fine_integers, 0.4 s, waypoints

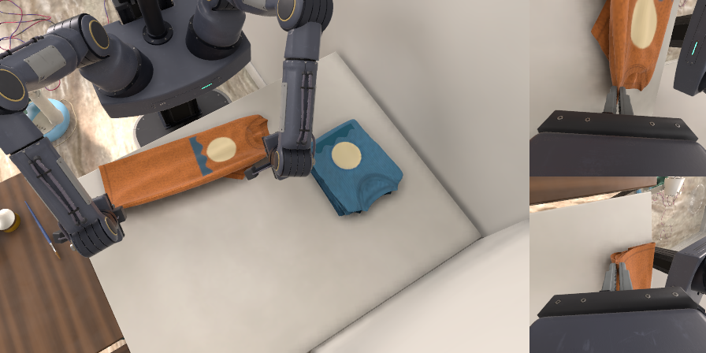R 420 -314 880, -52 5 -85, -85 8 52, 5. L 459 121 881, -52 5 -85, -85 7 53, 4. Base. Camera 853 -122 1880, -32 18 -93, 46 89 2
42037,-31400,87985,18305,-20061,-5698,528,45891,12123,88102,18324,-19999,-5727,396,0,0,0

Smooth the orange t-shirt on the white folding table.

43979,-31647,86980,18066,-19795,-6107,704,47851,11920,87087,18108,-19730,-6109,0,-14,1,0
